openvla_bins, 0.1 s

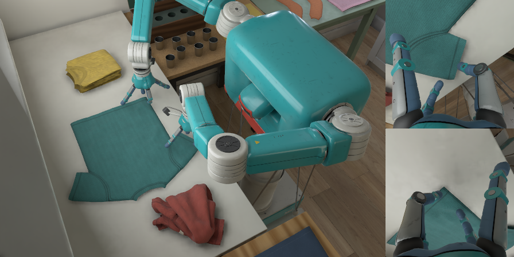R -179 -123 1339, 0 61 79, 46 70 -54, 42, tips 0 -27 123, 93 0 112, 0 28 123, -93 0 112. L -5 30 1218, -1 61 79, -46 -70 54, 42, tips 0 28 124, 92 0 112, 0 -28 123, -97 0 108. Base. Camera 1799, 1 -61 -79

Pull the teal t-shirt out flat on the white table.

128 130 130 128 128 128 84 128 128 128 128 128 128 128 128 128 128 128 128 128 131 130 128 128 128 85 128 128 128 128 128 128 128 128 128 128 128 128 128 128 128
